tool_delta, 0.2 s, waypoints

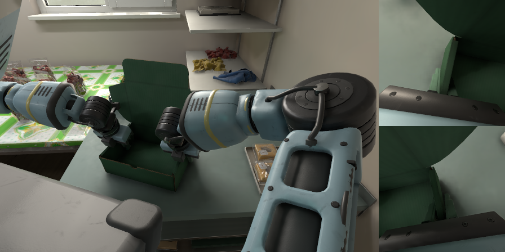R -11 473 444, 16 92 35, 95 -5 -30, 15. L -243 483 515, 10 94 34, 95 1 -30, 9. Base. Camera 503, 0 61 80, 100 1 0

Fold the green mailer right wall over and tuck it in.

R494499514497500500499 L502499501503503501491 B500500500
